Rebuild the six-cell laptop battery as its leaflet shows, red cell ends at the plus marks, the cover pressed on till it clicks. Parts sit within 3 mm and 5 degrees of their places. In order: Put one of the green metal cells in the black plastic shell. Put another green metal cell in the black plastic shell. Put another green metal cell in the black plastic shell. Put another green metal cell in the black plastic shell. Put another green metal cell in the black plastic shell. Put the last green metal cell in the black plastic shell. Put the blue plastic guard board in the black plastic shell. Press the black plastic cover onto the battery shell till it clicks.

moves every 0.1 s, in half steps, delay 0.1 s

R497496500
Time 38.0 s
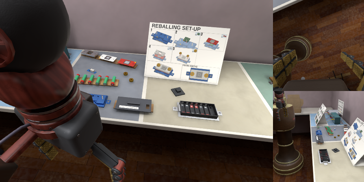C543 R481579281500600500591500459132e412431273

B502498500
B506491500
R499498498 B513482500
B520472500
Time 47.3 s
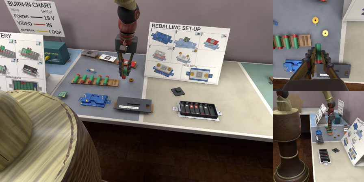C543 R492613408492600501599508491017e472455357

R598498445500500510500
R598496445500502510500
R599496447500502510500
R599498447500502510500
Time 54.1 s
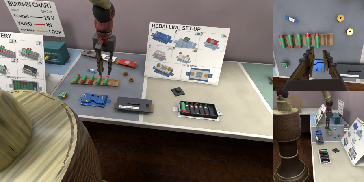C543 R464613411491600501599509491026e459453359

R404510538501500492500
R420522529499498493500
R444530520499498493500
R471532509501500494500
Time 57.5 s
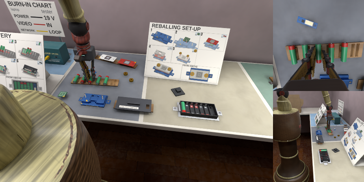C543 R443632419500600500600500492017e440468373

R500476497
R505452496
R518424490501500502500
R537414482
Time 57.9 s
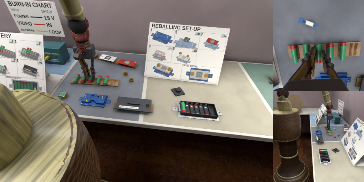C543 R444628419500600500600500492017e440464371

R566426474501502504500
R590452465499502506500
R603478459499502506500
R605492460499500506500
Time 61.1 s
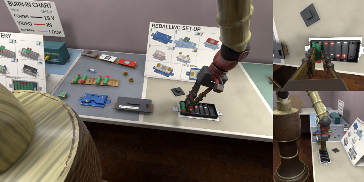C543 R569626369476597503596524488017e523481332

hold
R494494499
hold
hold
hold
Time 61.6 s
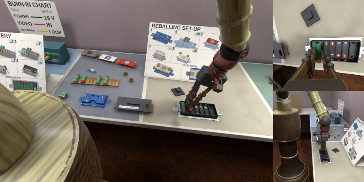C543 R569626369476597503596524488017e523480332

R497506500
R497514500
R496520501500498500500
R497518500
R496516498502500499500
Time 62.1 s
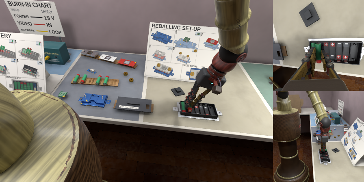C543 R569629369476597503596524489017e523483333

R499508498
R497502497
hold
hold
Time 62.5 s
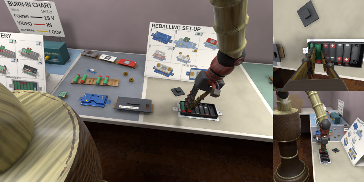C543 R569632369476597504596524489017e524485333

hold
R497498500500500500512
hold
hold
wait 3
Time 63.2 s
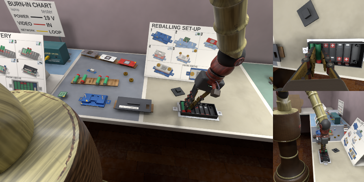C543 R569632369476597503596524489018e524485333

hold
hold
hold
hold
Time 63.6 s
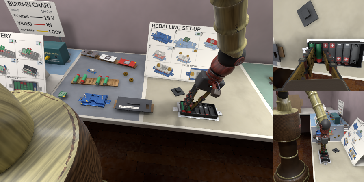C543 R569631369476597504596524489029e524485333

R494478499500500500497
R493454501
R481424508500500497500
R457414514
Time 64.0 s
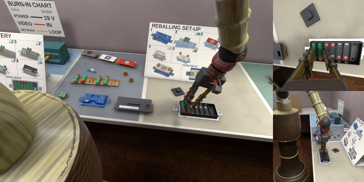C543 R568626369476597504596524489029e523482333

R430426529499498496500
R408454539499498496500
R398480546499498496500
R398492546499500496500
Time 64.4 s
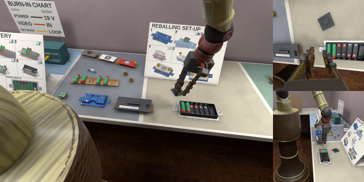C543 R556614375480598503597521489026e512466335

R398496546499500496500
R396496544499500496500
R396496544501498494500
R396496544501498494500
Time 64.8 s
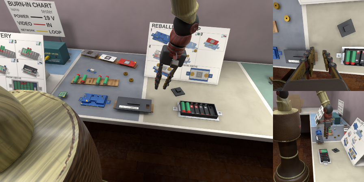C543 R532614386484599502598516489026e500460342

R395496545501500494500
R395496545499500496500
R396496544499498496500
R396496544500498497500
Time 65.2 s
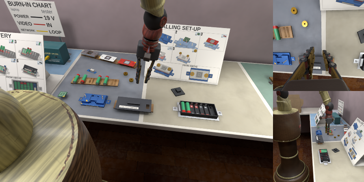C543 R511613396489599501599511490026e486456349

R396496544502500496500
R398496546501500494500
R399498544501498494500
R398498543499498496500
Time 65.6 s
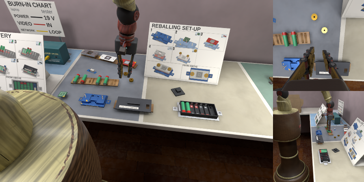C543 R490613406494600501599506491026e472454355

R401504543500500497500
R407510541500500497500
R425524531499500496500
R448532522501498494500
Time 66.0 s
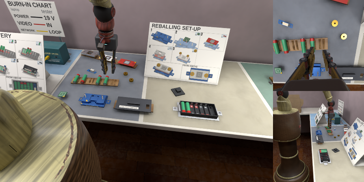C543 R469615415497600500600503491026e458455362

R473534512
R490526503
R499512498
hold
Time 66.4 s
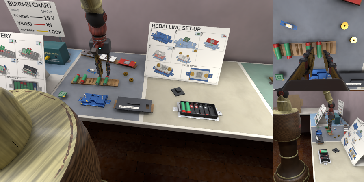C543 R464622418500600500600500492026e453461367

R500496497502500499500
hold
hold
hold
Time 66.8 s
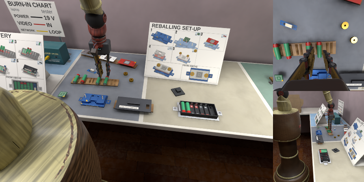C543 R464622417500600500600500492026e453461367

hold
R503496497
R506496498
hold
hold
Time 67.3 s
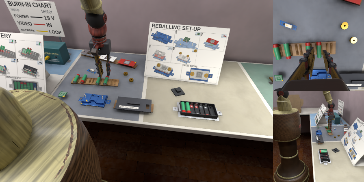C543 R464622417500600500600500492026e453461367

hold
R502520496
R502544496
R501548494
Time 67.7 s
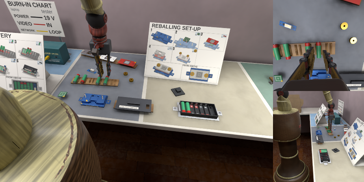C543 R464624418500600500600500492026e453462367

R500532497
R500514497
hold
hold
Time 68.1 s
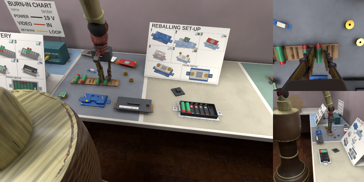C543 R464632417500600500600500492026e454468371

hold
hold
hold
R500498497500500500474
hold
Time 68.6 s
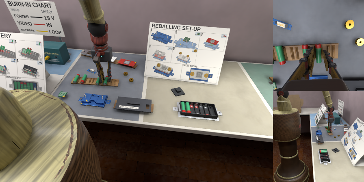C543 R464632417500600500600500492026e454468371

R500496497
hold
hold
hold
hold
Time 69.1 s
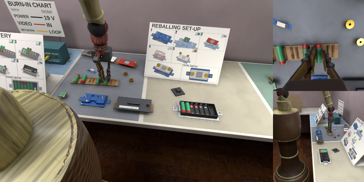C543 R464632417500600500600500492018e454468371

hold
hold
hold
hold
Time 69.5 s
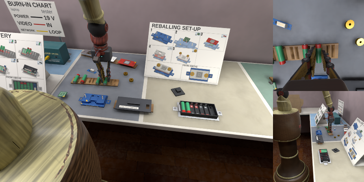C543 R464632417500600500600500492017e454468371

hold
R502478499
R505454496
R519426492500502503500
R537414482
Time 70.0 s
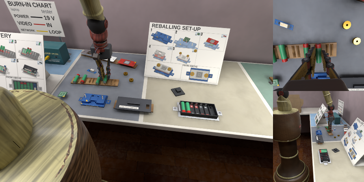C543 R465626417500600500600500492017e454465369

R564426471499502506500
R585452461499500506500
R598478455499500506500
R601490456499502506500
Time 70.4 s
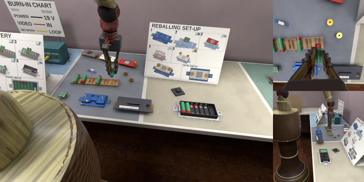C543 R476614412497600501600503491017e461455360

R598498453499502506500
R598498453
R600498451500500503500
R601496453501500504500
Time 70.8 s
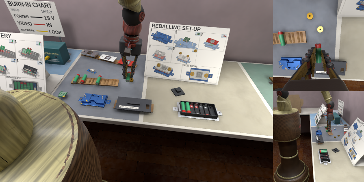C543 R499613402492600501599508490017e475455354

R601498456501502504500
R600498454500502503500
R600498454500500503500
R600496454501500504500
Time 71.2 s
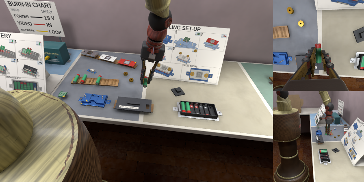C543 R520614392488599501599512490017e488457348

R599494457501502504500
R598496455498502504500
R597498454498500504500
R598498455500500503500
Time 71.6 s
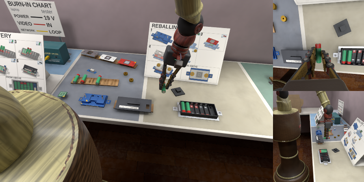C543 R541613383484599502598516489017e501461341

R597498457501502504500
R597498457501502504500
R591510456501500504500
R585524461500500503500
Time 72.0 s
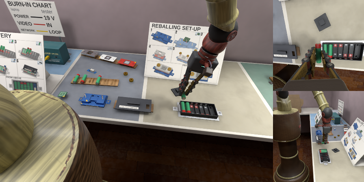C543 R562614374479598503597521488017e514468335

R561540470500502503500
R539546481500502503500
R515540490
R503526497500500500500
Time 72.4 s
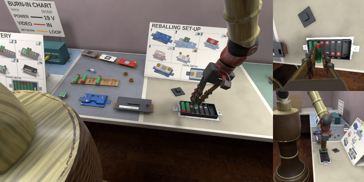C543 R575623368476597503596524488017e524480331

R497512500
hold
hold
hold
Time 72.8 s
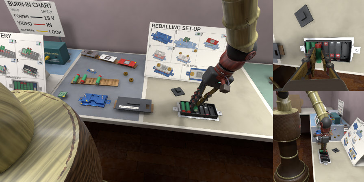C543 R575626368476597503596524488017e525484332

hold
hold
R494496499
R492496499
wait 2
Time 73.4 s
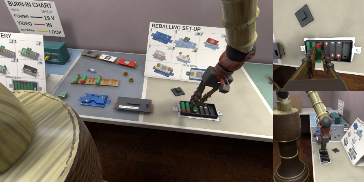C543 R574626368476597503596524488017e525483332

Re514506507
hold
hold
R497502500504500499500
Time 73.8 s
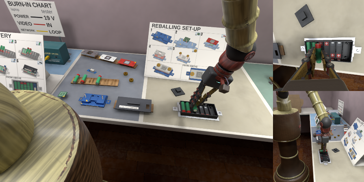C543 R574626368476597503596524488017e525483332

R497510500507500499500
R496518498
R499518498
R499514498
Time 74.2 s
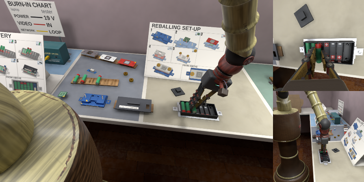C543 R574629368476597506596525488017e526485331

R497510500
hold
hold
R496498498502500499512
